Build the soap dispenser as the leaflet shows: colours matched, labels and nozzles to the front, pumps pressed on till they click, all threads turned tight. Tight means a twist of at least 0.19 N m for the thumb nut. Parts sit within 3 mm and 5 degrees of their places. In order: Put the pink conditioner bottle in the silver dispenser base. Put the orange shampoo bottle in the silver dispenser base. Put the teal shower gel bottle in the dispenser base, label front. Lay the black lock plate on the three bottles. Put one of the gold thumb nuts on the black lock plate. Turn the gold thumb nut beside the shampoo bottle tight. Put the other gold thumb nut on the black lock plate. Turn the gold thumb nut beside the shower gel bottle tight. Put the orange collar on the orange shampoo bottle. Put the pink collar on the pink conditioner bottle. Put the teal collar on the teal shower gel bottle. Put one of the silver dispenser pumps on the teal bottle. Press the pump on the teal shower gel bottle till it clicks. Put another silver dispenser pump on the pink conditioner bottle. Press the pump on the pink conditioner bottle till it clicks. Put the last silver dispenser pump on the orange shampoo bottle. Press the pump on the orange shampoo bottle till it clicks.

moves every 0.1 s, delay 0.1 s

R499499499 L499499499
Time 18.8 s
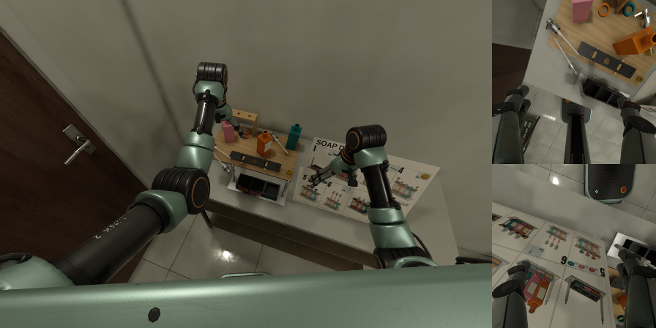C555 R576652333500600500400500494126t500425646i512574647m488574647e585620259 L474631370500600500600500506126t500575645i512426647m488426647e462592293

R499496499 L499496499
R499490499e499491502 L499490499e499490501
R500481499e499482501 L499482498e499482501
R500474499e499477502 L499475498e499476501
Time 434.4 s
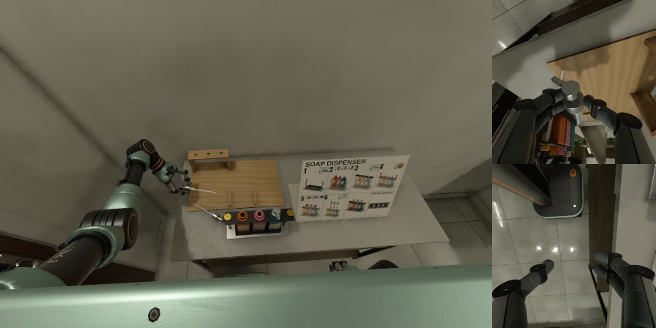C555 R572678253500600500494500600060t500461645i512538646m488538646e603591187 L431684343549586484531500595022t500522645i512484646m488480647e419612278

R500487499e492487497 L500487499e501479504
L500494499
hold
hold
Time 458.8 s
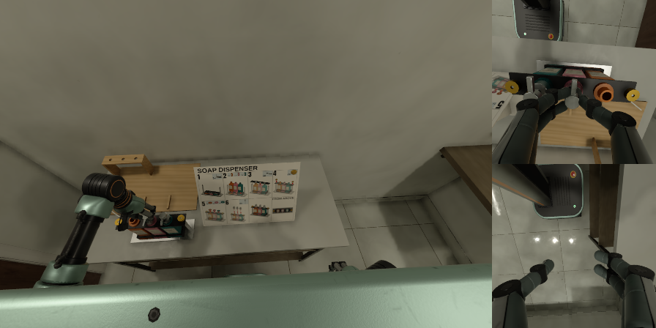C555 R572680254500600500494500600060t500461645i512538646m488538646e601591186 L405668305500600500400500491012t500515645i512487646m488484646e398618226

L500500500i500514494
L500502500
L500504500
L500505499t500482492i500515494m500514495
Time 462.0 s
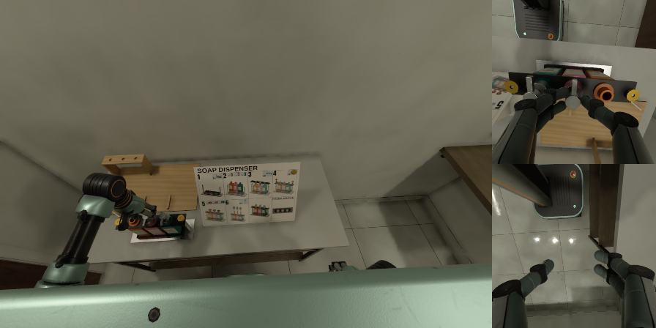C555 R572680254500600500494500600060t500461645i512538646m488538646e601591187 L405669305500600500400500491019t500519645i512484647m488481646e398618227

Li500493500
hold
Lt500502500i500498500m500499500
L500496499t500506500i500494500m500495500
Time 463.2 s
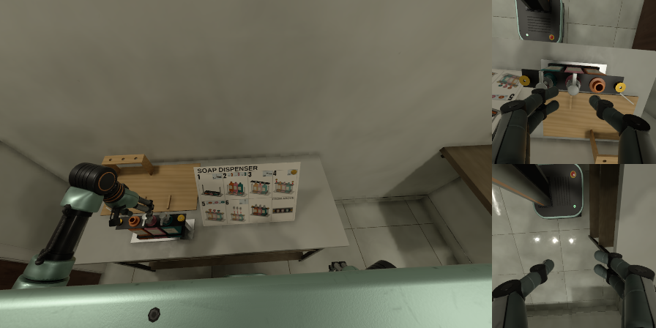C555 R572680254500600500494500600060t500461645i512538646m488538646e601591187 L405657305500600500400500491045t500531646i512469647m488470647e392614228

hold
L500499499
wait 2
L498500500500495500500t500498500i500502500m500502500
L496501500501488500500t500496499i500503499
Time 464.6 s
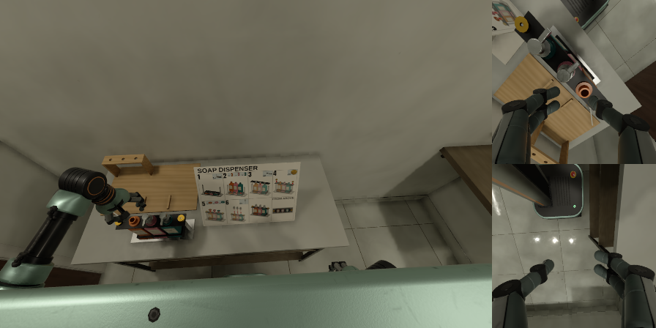C555 R572680254500600500494500600060t500461645i512538646m488538646e601591187 L395662307499600505439503421042t500530645i512471647m488471647e384607226

L485504501503461498500
L485502502503461498500
L485501502503461497500
L486500502503462497500
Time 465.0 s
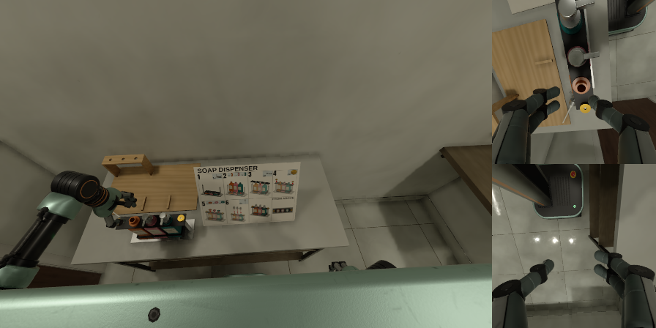C555 R572680254500600500494500600060t500461645i512538646m488538646e601591187 L389663308498600508491508401042t500530645i512471647m488471647e379603224

L485499502504461496500
L485499502504460496500
L486499501504461496500
L486500502503462496500
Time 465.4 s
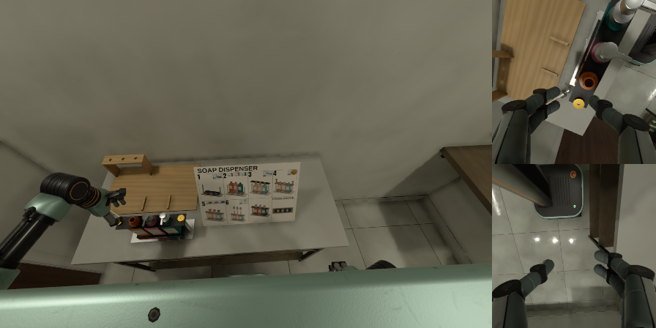C555 R572680254500600500494500600060t500461645i512538646m488538646e601591187 L383664309498599512545512411042t500530645i512471647m488471647e374597223

L486499502503462495500
L485500502504461494500
L486502502504461494500
L485506502504461494500
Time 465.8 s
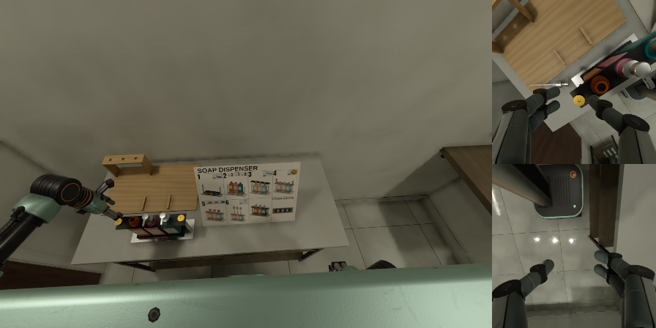C555 R572680254500600500494500600060t500461645i512538646m488538646e601591187 L377664310497599515585510448042t500530645i512471647m488471647e371591223

L486511502504462494500
L486517502504462494500
L486524502504461494500
L486529502504462493500
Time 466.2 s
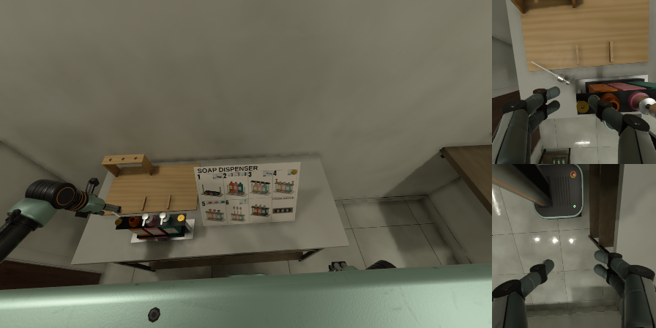C555 R572680254500600500494500600060t500461645i512538646m488538646e601591187 L371668311497598519600503501042t500530645i512471647m488471647e371592223

L486531502504463493500
L486533502504462492500
L486532502505462492500
L486533502504463492500
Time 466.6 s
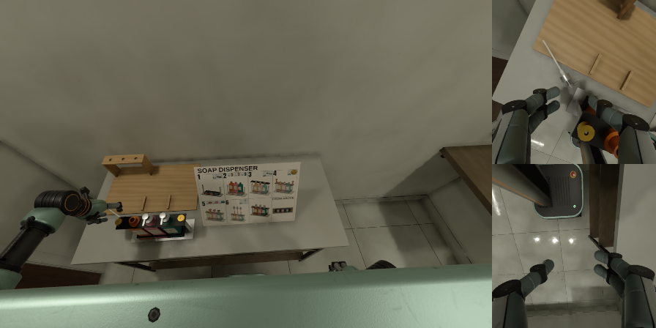C555 R572680254500600500494500600060t500461645i512538646m488538646e601591187 L365681312496597522585492552042t500530645i512471647m488471647e378601224

L487534503504467493500
L490533505503474495500
L494526504502485498500
L498517503
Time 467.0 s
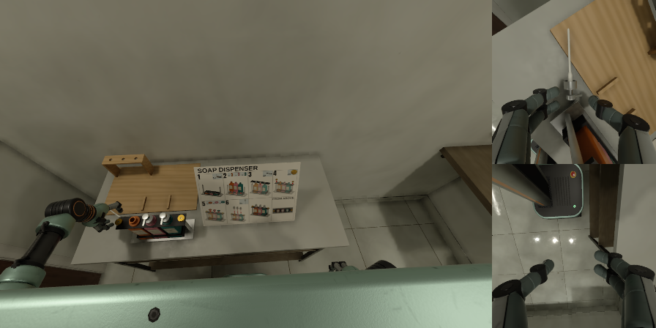C555 R572680254500600500494500600060t500461645i512538646m488538646e601591187 L359695313495597525552481583042t500530645i512471647m488471647e385608229

L500507502
hold
L500499499500500500500
hold
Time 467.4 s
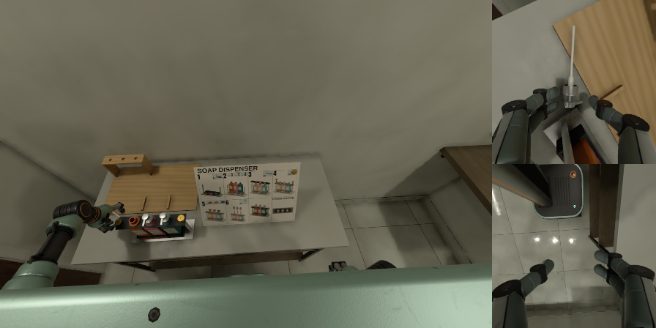C555 R572680254500600500494500600060t500461645i512538646m488538646e601591186 L359700314494596526548480586042t500530645i512471647m488471647e388611231

hold
hold
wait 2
L501498500
L502498500
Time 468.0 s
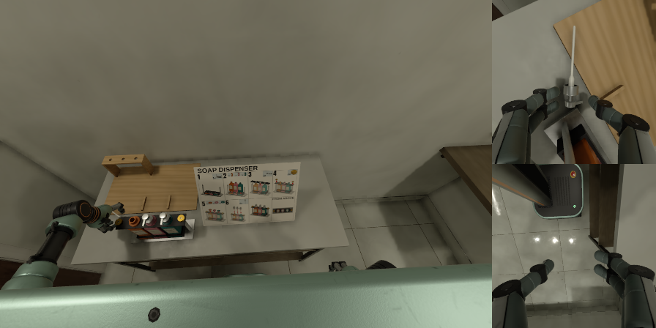C555 R572680254500600500494500600060t500461645i512538646m488538646e601591186 L359700314494597526547480586042t500530645i512471647m488471647e388611231

hold
hold
hold
L500503499
L501506499
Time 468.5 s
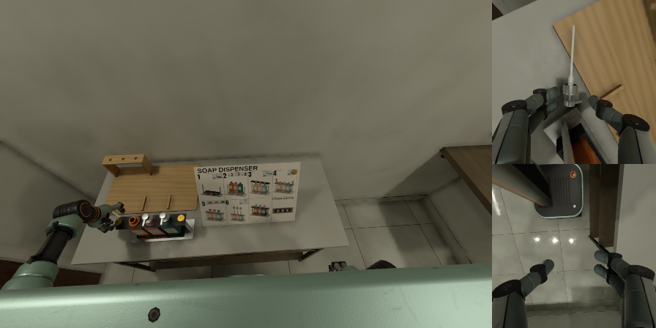C555 R572680254500600500494500600060t500461645i512538646m488538646e601591187 L359700314494597526548480586042t500530645i512471647m488471647e388611231

L501512499499501499500
L501516500499501498500
L501519501
L501518503
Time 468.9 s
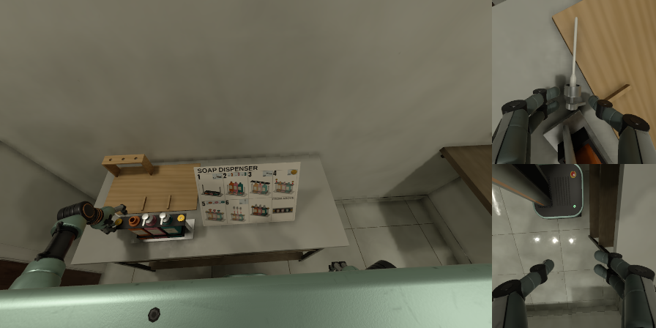C555 R572680254500600500494500600060t500461645i512538646m488538646e601591187 L359705314497597525548480586042t500530645i512471647m488471647e390613234

L500516503
L500514504
L500510502
L500506502
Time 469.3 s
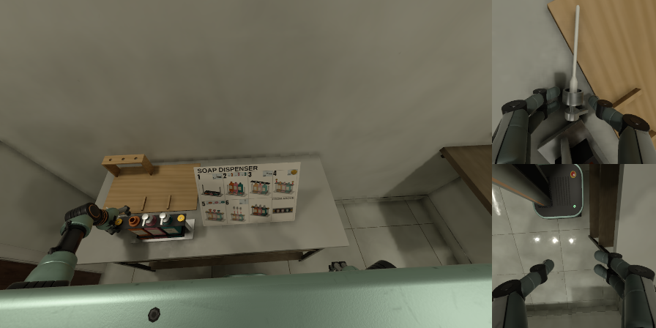C555 R572680254500600500494500600060t500461645i512538646m488538646e601591186 L359712316497597525548480585042t500530645i512471647m488471647e393615241

L500503500
hold
hold
Lt500497500i500505500m500504500
Lt500496500m500505500
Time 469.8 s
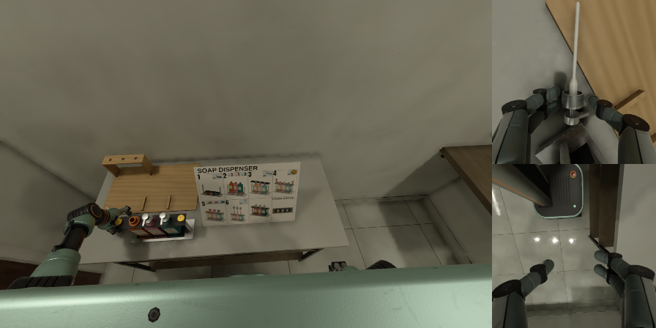C555 R572680254500600500494500600060t500461645i512538646m488538646e601591187 L359713316496597524548480586041t500530645i512471647m488472646e394615243

Lt500496500i500505500
Lt500496500i500505500m500504500
Lt500496500i500505500m500504500
Lt500496500i500505500m500504500
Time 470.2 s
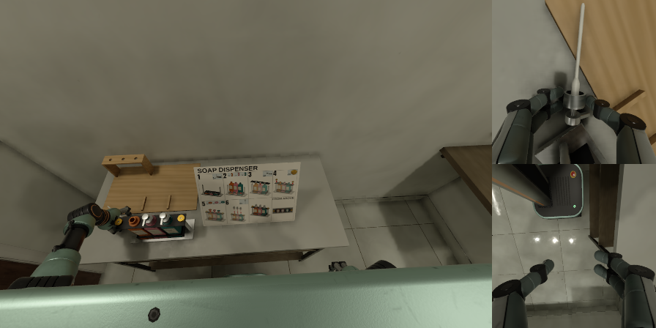C555 R572680254500600500494500600060t500461645i512538646m488538646e601591186 L359714316496597524548480586031t500525645i512477647m488477646e394615243

Lt500501500i500501499m500504500
Li500500499m500504500
Lm500501500
Lt500492498i500506499m500503499
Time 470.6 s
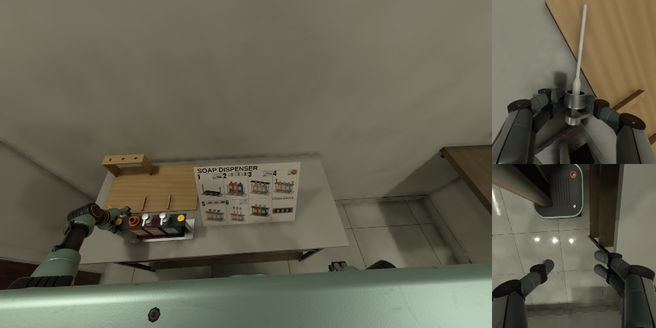C555 R572680254500600500494500600060t500461645i512538646m488538646e601591186 L359714316496597525548480586030t500526645i512478646m488480647e394615243

Lt500486496i500510498m500506498
Lt500489497i500508498m500505498
Lt500490497i500509497m500506498
Lt500490497i500511497m500506498
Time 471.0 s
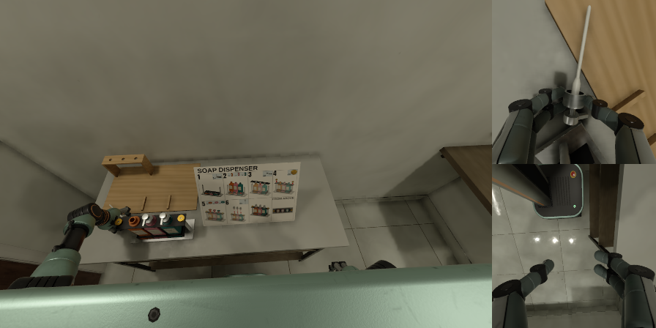C555 R572680254500600500494500600060t500461645i512538646m488538646e601591186 L359714316496597525548480586025t500523645i512479647m488481646e394615243

Lt500489497m500506498
Li500512497
Li500513496
L500497499t500488497i500514496m500505499
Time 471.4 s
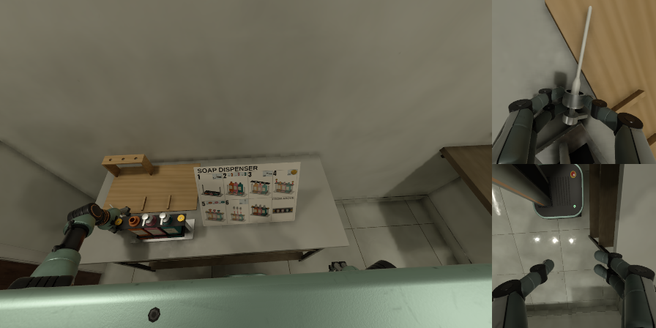C555 R572680254500600500494500600060t500461645i512538646m488538646e601591186 L359714316496597525548480586024t500522645i512479647m488484645e394615243

L500487499t500488496
L500476500i500515495m500505499
L500469499t500487496i500516495
L500471499t500486495i500517494m500505498
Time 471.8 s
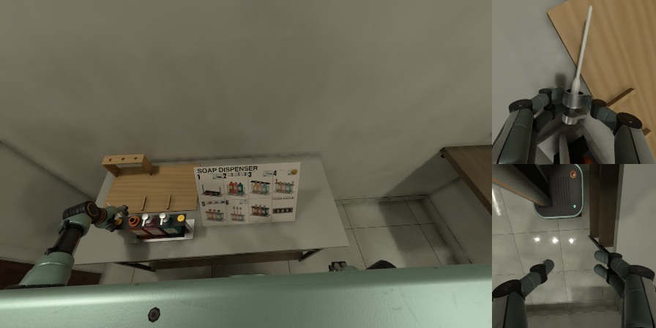C555 R572680254500600500494500600060t500461645i512538646m488538646e601591186 L359707316496597525548480586023t500521645i512479647m488485645e392614239

L500480499
L501492500t500485494i500518493m500506498
Li500518494
hold
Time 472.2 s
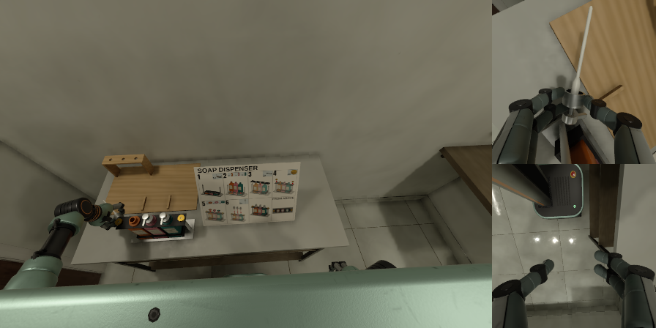C555 R572680254500600500494500600060t500461645i512538646m488538646e601591187 L359701316496597525548480586022t500521645i512479647m488485645e389612235

hold
hold
B501505500
B502517500
B504532500
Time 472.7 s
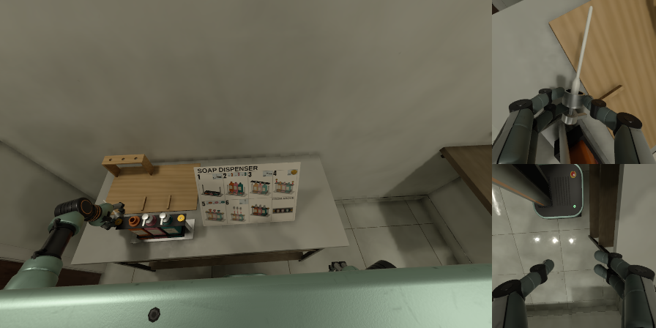C555 R572680254500600500494500600060t500461645i512538646m488538646e601591187 L359701316496597525548480586022t500521645i512479647m488485645e388612235

B505540500
B506538500
Lt500486495i500519493m500504499 B504525500
hold
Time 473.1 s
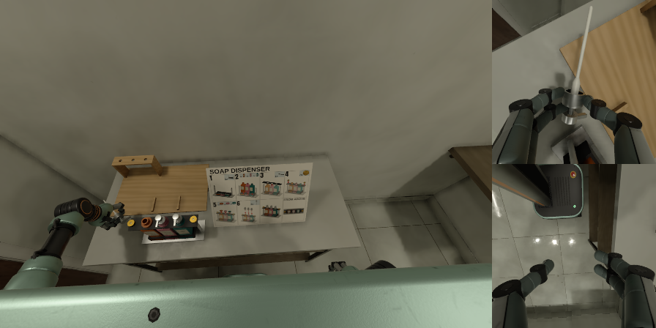C555 R572680254500600500494500600060t500461645i512538646m488538646e602591186 L359701316497597525548480586022t500521645i512479647m488485645e389612235

hold
hold
hold
hold
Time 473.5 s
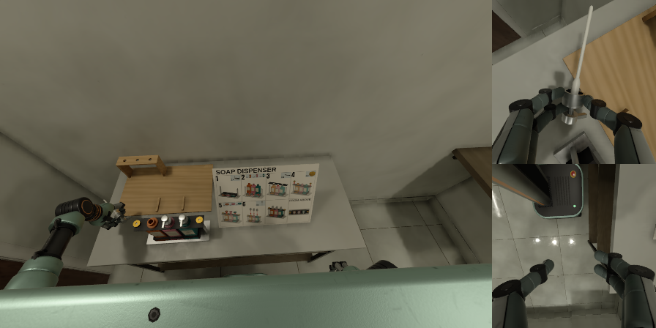C555 R573680254500600500494500600060t500461645i512538646m488538646e602590187 L359701316496597524548480585022t500521645i512479647m488485645e388612234

hold
hold
hold
hold
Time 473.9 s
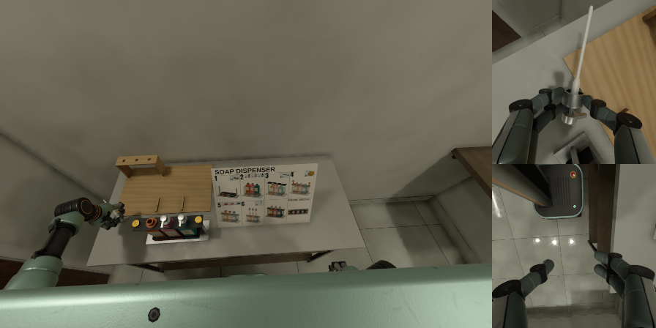C555 R573680254501600500494500600060t500461645i512538646m488538646e603591186 L360702316497597525548480586022t500521645i512479647m488485645e390612235

hold
L506492501500498497500
L510487503500496491500
L518476507500492483500
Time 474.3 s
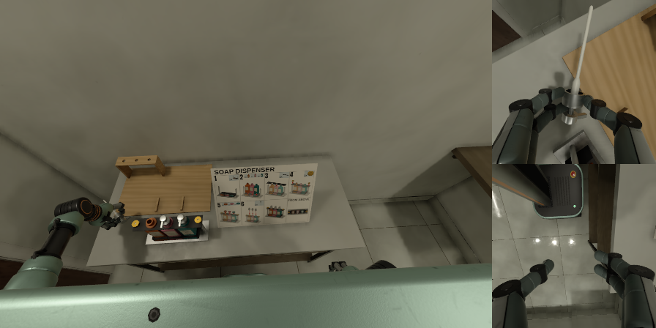C555 R572680254500600500494500600060t500461645i512538646m488538646e601591187 L359700316497597525547479586022t500521645i512479647m488485645e388611234

L526467510500489477500
L531460512500487473500
L535457512500486471500
L536455509500485469500
